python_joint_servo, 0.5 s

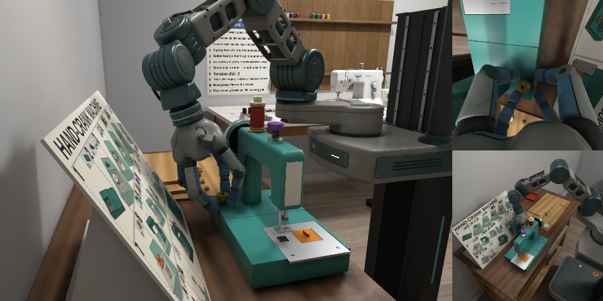R joints 21 -51 43 86 -26 64 91, 500 194 61, -33 4 -94, 72 -64 -27, 45, tips 0 -32 157, 32 0 157, 0 32 157, -31 0 157. Torso joints 581. Base. Camera 657 812 324, -26 -93 -26, -96 27 0
arm.servo_j([0.374, -0.886, 0.759, 1.505, -0.447, 1.115, 1.595])
arm.gripper.move(0.045)
arm.move_thumb(0.000, -0.032, 0.157)
arm.move_index(0.032, 0.000, 0.157)
arm.move_middle(0.000, 0.032, 0.157)
arm.move_ring(-0.031, 0.000, 0.157)
torso.move(0.581)
base.move(0.000, 0.000, 0.000)

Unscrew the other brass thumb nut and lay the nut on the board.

arm.servo_j([0.289, -0.785, 0.817, 1.401, -0.487, 1.163, 1.620])
arm.move_ring(-0.030, 0.000, 0.157)
